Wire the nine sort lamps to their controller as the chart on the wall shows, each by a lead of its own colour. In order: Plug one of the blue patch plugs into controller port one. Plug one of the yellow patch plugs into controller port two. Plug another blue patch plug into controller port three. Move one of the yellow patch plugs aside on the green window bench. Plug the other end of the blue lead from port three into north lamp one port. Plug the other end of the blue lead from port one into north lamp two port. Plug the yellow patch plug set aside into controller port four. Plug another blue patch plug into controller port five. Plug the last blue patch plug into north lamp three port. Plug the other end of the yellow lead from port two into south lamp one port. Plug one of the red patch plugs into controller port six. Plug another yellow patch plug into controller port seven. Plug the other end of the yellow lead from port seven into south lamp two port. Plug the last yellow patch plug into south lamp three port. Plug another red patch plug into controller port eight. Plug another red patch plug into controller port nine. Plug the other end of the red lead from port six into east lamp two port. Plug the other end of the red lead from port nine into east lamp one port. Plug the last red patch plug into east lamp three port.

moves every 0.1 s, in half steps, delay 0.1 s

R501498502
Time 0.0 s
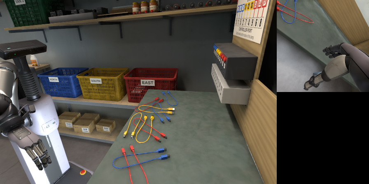C523 R409593349500600500586500449080t513490603i518589604m503590605r489590602e350536421

R501496502
R501488502e500488500
R499476503e500476500
R499460503e500460500
R499448503e500452500
R501436502e500448500
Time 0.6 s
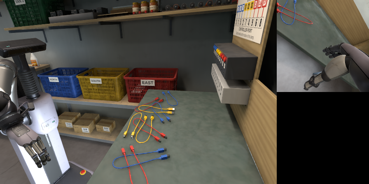C523 R409588349500600500586500450080t513490603i518589604m503590605r489590602e349530421

R501436502e500448500
R501440502e500448500
R501444502e500448500
R501446502e500448500
R501448502e500448500
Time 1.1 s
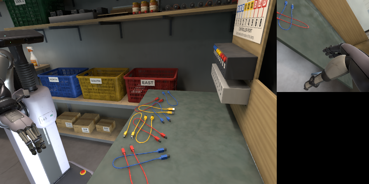C523 R409575349500600500586500450080t513490603i518589604m503590605r489590602e349519422

R499448503e500448500
R499448503e500448500
R498446501e500448500
R500448500e500448500
R501448502e500448500
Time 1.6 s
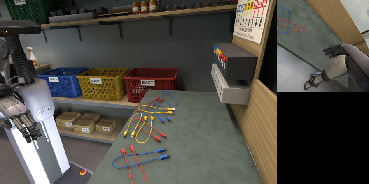C523 R409564349500600500586500450080t513490603i518589604m503590605r489590602e349508422

R501450502e500448500
R501446502e500448500
R501448502e500448500
R501448502e500448500
R499448503e500448500
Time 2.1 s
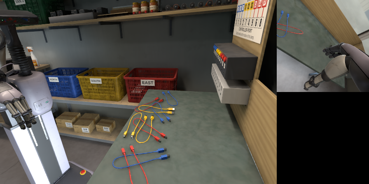C523 R409554349500600500586500450080t513490603i518589604m503590605r489590602e349497421

R499448503e500448500
R499454503e500448500
R501466502e501454497
R501480502e501470497
hold
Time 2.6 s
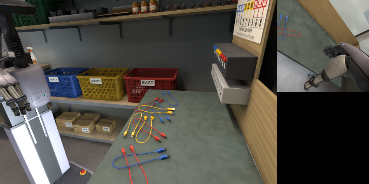C523 R409544349500600500586500450080t513490603i518589604m503590605r489590602e350487421

hold
hold
hold
Ri499500500m500489500r500496501
Ri497500500m500467492r500476499
Ri496500500m501452473r501449481
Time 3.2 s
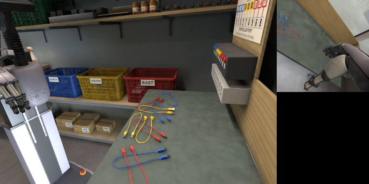C523 R409544349500600500586500450080t513490603i517589604m503578605r489584603e350487421

Ri496500500m502459461r502449459
Rm502478465r503469458
Rr502491470
hold
Rr500500495
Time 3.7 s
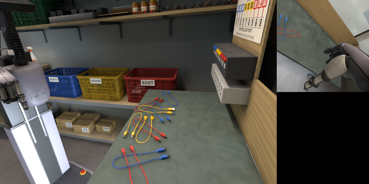C523 R409544349500600500586500450060t513490603i513588604m505537563r492534558e349487421

R504502502t500506501i500493501m500500499
R514508504t500511501i500488501
R528520504t500513501i500488501
R550536505496498498500t500513500
R568552509491494496500t500510500i500494499
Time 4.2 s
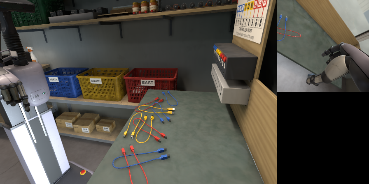C523 R413547349500600500586500450040t513502605i513574606m505537562r492534556e352488420

R584566513484488493500t500507500i500496500r500500499
R589574517479482489500t500502500i500501500
R583576525475476485500t500502500i500498500
R569578534475474482500t501513499i501487499m500500498r500500499
R551578547478474483500t500501500i500497500m500499500r500500501
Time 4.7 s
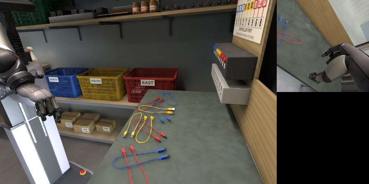C523 R430562353509599486592487463029t513511604i513569606m505537562r492534555e355490411

R538578556484476484500t500498500m500500501r500500501
R531580568489476486500i499506500m500500501
R529586573497478483500
R530590578508482482500
R532596578520486479500
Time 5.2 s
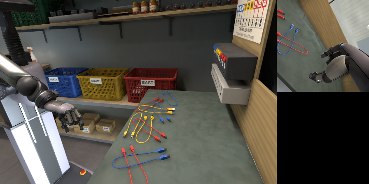C523 R438581366522596483594474479031t513509604i513570606m505537562r492534556e347499381

R534598580532492476500
R532598578542498477500
R529596573551504477500
R527592570558508477500
R524590565561510478500
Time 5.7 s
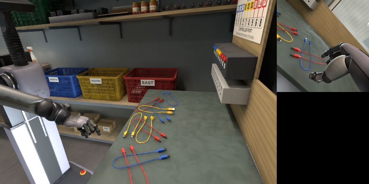C523 R445601383538592511590466471032t513509604i513570605m505537562r492534556e350528359

R523582558559512479500
R519574552553512480500
R515560545546512484500
R510544533535510489500
R506528522523506491500
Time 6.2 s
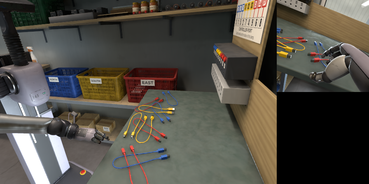C523 R450615394551577539582470452032t513509604i513570605m505537562r492534556e351554354

R504514514
R501506509505500497500e496524500
R500500504
hold
hold
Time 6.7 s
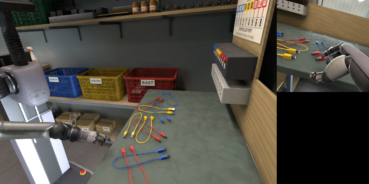C523 R450617395554573542581470449032t513509604i513570605m505537562r492534556e350559354

hold
B503503504
B509509513
B516518525
B523526536
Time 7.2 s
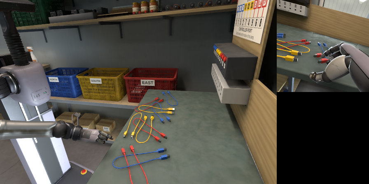C523 R456617401552573544582470452032t513509604i513570605m505537562r492534556e359559356

B530533546
B535539554
B539545561
B542550567
B545552571
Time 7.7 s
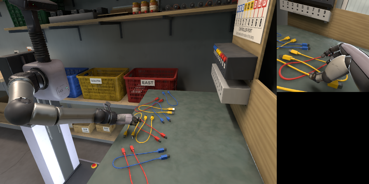C523 R493617437542573554590470469032t513509604i513570605m505537562r492534556e406559374

B546554573
B545554573
B544552571
B542548567
B538544561
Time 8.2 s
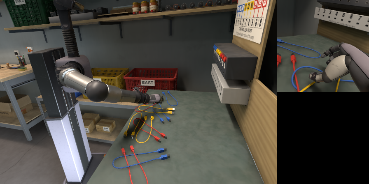C523 R528617494527573562595470494032t513509604i513570605m505537562r492534556e459559410

B534539554
B529533545
B523525535
B515517524
B508509513
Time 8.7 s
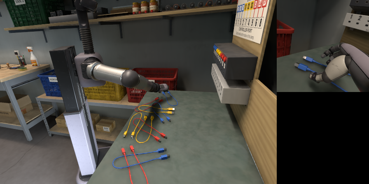C523 R541617530517573566595471508032t513509604i513570605m505537562r492534556e485559437

hold
hold
hold
hold
hold
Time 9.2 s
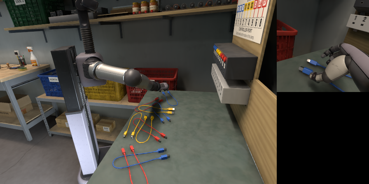C523 R541617531517573566595470509032t513509604i513570605m505537562r492534556e486559438

hold
hold
R505502504t500506500i500495500
R514508508i500489500
R530518515i500490500
R540526520500498500500t500504500i500494500
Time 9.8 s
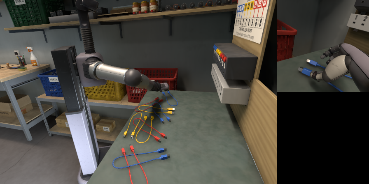C523 R543618532517573566595470509022t513514605i513561606m505537562r492534556e487560440

R547532524t500504500
R545534525500498500500t500504500
R532534523t499500500i500498500
R520530518t500505499i501493498m500500499r500500499
R509522515t500502500i500499500m499500500
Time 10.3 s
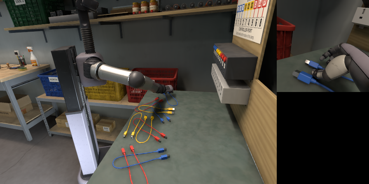C523 R551625536516573566595471510018t513517605i513559606m505537562r492534556e490565446

R503516510i500501500m499500500
R500508507m500500501
Rr500500501
Rt497497501
hold
Rt496496501
hold
Rt497503500i500492500
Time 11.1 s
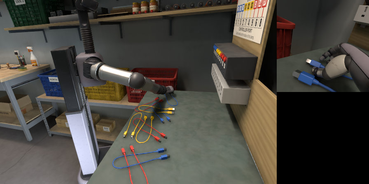C523 R552627538516573567595470510013t515522604i513559605m505537563r492534556e491567449

R498508504t498504500i501489500
R499510503i500492500
Rt497503500i500494500
Rt497499500i500498499
R499502503t497508497i502488495m500500498r500500498
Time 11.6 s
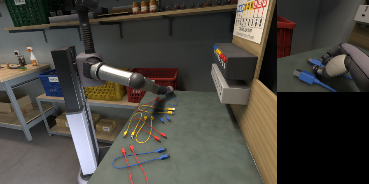C523 R552627538516573567595470510004t516527604i513550606m505537563r492534556e491568449

R499488503t498518493i504479490m500500497
R499464503t499525489i505474487r500500497
R498444501t500522491i504479490m500500497
R497438499t500514495i502487495m500500497r500500498
R497450502t500510497i501490496r500500498
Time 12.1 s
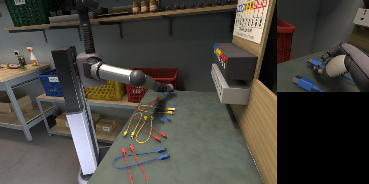C523 R552620538516573566595470510002t514528604i514548605m505537559r492534553e492562448

R498472501m500500497r500500498
Rr500500498
R498496501i502489496m500500497r500500498
hold
Rt501510497m500500498r500501498
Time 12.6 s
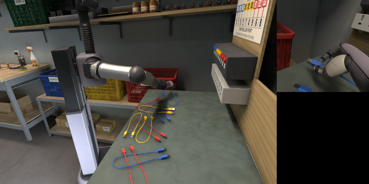C523 R552617538516573566595470510003t514527604i513548605m505537555r492534550e492559448

hold
Rm500501498r500501498
hold
R498498504
hold
hold
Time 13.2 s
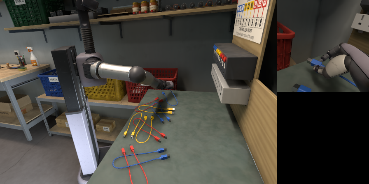C523 R552617538516573566595470510003t515527604i514548605m506538553r492535548e492559448

R497488499505502501500
R498476497511506503500
R499454491522512506500
R500432488530516508500
R501410486541522511500e476502456
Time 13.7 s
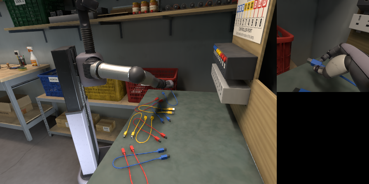C523 R552612537517568571596472504003t515527604i514548605m506538553r492535547e490558444

R501394483549526513500e473506455
R500386481553528515500
R502382480556530516500i502490496r500501499
R500380481557530517500t501513495i502487495
R500380481557528517500t502516494i503485493
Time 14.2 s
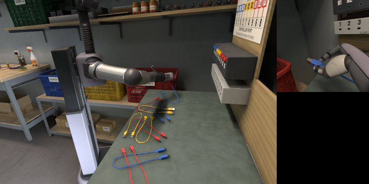C523 R553589534527541587596486477003t515527604i514548605m506538553r492536547e485558436

R500380481555528518500t502519493i503482492
R500380481555528518500t502521491i504479490
R500378481554528521500t501518493i501482492e494482490
R499378479554528521500t502520492i503479490e497482495
R500376477554528521500t502522490i504477488
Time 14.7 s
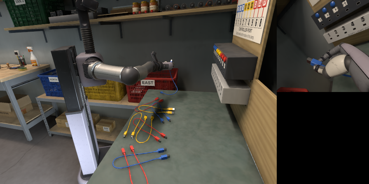C523 R554563529542510590589514457002t515528603i516548605m506538553r492536547e483554433

R502376476555528523500t502523489i502475486
R500376477554528524500i504476487
R500374477552526525500t502523490
R500372477550528526500
R497372476551528528500e513458525
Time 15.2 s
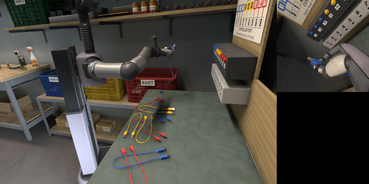C523 R555536523560485578574547452001t516529603i513548605m506538553r492536547e484546435

R490376471551530528500
R478384467551530528500
R460396456550530529500
R442410446548532530500t500519492i504478490
R426424434548532530500t501521491i505477488
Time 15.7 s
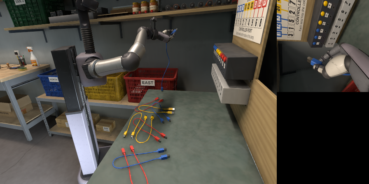C523 R552511515579474555551577462001t517529603i513548605m506538553r492536547e485536439

R415438427545534529500t501522490i505476487
R416458422545534529500i505475487
R422480419543534530500t500522490e463472469
R435510413543536530500e451480452
R445532412543536530500e447492446
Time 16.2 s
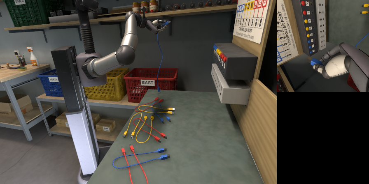C523 R536501497595480526525595482001t517529603i513548605m506538553r492536547e478530433

R457548416540534528500e451508445
R468554426535530524500e452514450
R479546445526522520500e461512462
R486532464517516513500
R492516482t499519492i504478489
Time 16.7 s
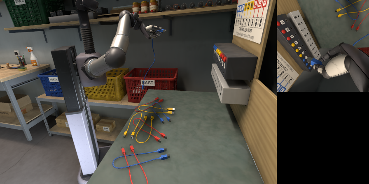C523 R528511480600494501506600504001t517529603i513548605m506538553r492536547e469532424

Rt498511496i503486494
R500502500t498508498i502489496
R501500502501500502500
hold
Rt501510497
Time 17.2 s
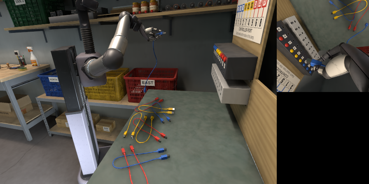C523 R528513478600496498504600506003t514527604i514548605m506538553r492536547e468532423

hold
hold
B500500504
B502501516
B504503533
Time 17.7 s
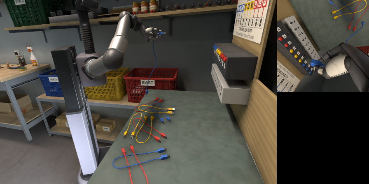C523 R528513479600496499504600507003t514527604i514548605m506538553r492536547e470532424

B505505549
B506506561
B507507568
B507507570
B507507566
